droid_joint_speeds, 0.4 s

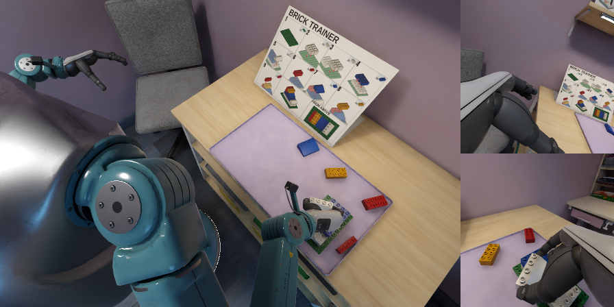R joints -55 40 24 127 -10 -51 131, 274 -509 93, 60 8 -80, 12 -99 0, 38, tips 15 10 125, 14 82 125, 6 45 63. L joints -14 33 17 119 95 -53 13, 386 232 220, 5 -91 -41, -100 -2 -7, 96, tips 15 12 123, 21 -106 124, 4 -106 125. Torso joints 357. Base. Camera 22 -382 748, 41 24 -88, 41 -91 -5

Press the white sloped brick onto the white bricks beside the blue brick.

[0.15, -0.40, -0.09, 0.13, -0.25, -0.57, 0.18, 0.76, 0.000, 0.000, 0.000, 0.000, 0.000, 0.000, 0.000, 0.000, 0.000, 0.00, 0.00, 0.00, 0.00, 0.00, 0.00, 0.00, 0.00, 0.000, 0.000, 0.000, 0.000, 0.000, 0.000, 0.000, 0.000, 0.000, 0.001, 0.000, 0.000, 0.000]
